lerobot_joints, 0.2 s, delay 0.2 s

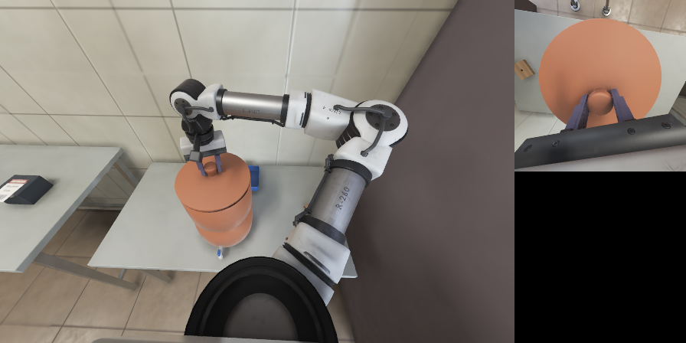R joints 40 109 -78 120 -68 90 61, 608 161 387, 1 0 -100, -35 94 0, 39. Torso joints 672. Base. Head 2 48. Camera 250 3 782, 67 2 -74, 4 -100 0
{"j1.pos": 40.0, "j2.pos": 108.6, "j3.pos": -78.2, "j4.pos": 119.7, "j5.pos": -68.4, "j6.pos": 90.3, "j7.pos": 61.0, "grip.pos": 36, "t1.pos": 672.4, "forward.pos": 0.0, "left.pos": 0.0, "turn_left.pos": 0.0, "pan.pos": 2.2, "tilt.pos": 48.0}

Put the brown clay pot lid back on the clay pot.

{"j1.pos": 40.0, "j2.pos": 107.8, "j3.pos": -79.9, "j4.pos": 120.5, "j5.pos": -70.1, "j6.pos": 89.1, "j7.pos": 61.2, "grip.pos": 27, "t1.pos": 672.5, "forward.pos": -0.1, "left.pos": 0.0, "turn_left.pos": 0.0, "pan.pos": 2.2, "tilt.pos": 48.0}
